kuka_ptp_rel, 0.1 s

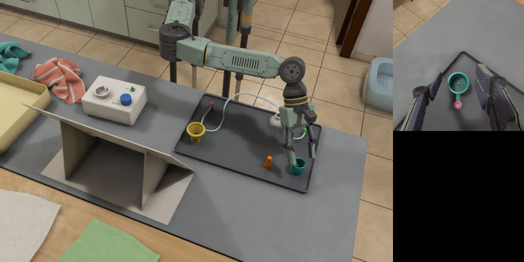R joints -12 100 -88 82 -110 72 58, 676 568 80, 44 39 -81, 66 -75 0, 54. Torso joints 572. Camera 1402 550 938, -60 -26 -76, -41 91 2

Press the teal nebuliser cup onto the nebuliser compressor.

PTP_REL {A1 0.00, A2 -0.41, A3 -0.36, A4 0.17, A5 -0.47, A6 -0.32, A7 0.32}
